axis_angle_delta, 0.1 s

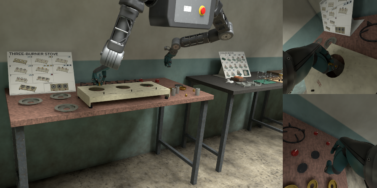R 478 -397 176, -1 0 -100, 93 -38 -1, 16, tips 17 25 106, 17 69 107, 6 43 75, -10 41 66. L 436 227 112, 1 0 -100, -53 -85 0, 6, tips 15 -36 124, 24 -56 125, 6 -58 125, -10 -43 55. Base. Camera -932 943 490, 76 -59 -27, -60 -80 6

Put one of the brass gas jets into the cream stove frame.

right position: 0.0 0.0 0.0; gripper: 1.6; thumb: 0.0 0.0 0.0; index: 0.0 0.0 0.0; middle: 0.0 0.0 0.0; ring: 0.0 0.0 0.1
left position: 0.6 1.3 -0.8; rotation: -0.01 0.01 1.00 9.5; gripper: 0.0; thumb: 0.1 -1.4 -0.4; index: -0.3 1.0 -0.4; middle: 0.0 0.6 -0.3; ring: 0.0 0.0 0.0
base: 0.0 0.0 0.0
